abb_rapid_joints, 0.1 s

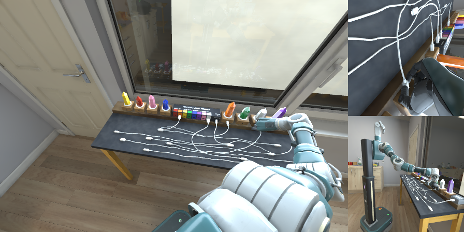R joints -30 51 57 49 92 -69 -145, 200 -762 52, 35 -56 -75, 61 74 -26, 1, tips 19 36 106, 19 58 108, 7 45 63, -10 43 56, -22 42 51. Torso joints 773. Base. Head -35 48. Camera 111 -49 693, 55 -38 -74, -57 -82 0
MoveAbsJ [-29.7,50.7,57.3,49.3,91.5,-69.1,-145.2], vmax, fine, tool0;
g_MoveTo 1.1;
Set_thumb [19.3,35.7,106.1];
Set_index [18.9,58.1,107.8];
Set_middle [6.5,45.5,62.5];
Set_ring [-9.8,43.1,56.0];
Set_little [-22.0,42.2,50.5];
Set_torso [772.9];
Set_base [0.0,0.0,0.0];
Set_head [-34.9,48.0];

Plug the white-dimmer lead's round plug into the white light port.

MoveAbsJ [-29.0,51.2,56.9,48.6,91.6,-68.9,-145.4], vmax, fine, tool0;
g_MoveTo 0.0;
Set_thumb [20.2,60.6,86.9];
Set_index [24.4,32.4,86.3];
Set_middle [6.6,45.5,62.4];
Set_ring [-10.0,42.9,55.9];
Set_little [-21.6,42.2,50.4];
Set_base [0.1,-0.1,0.0];
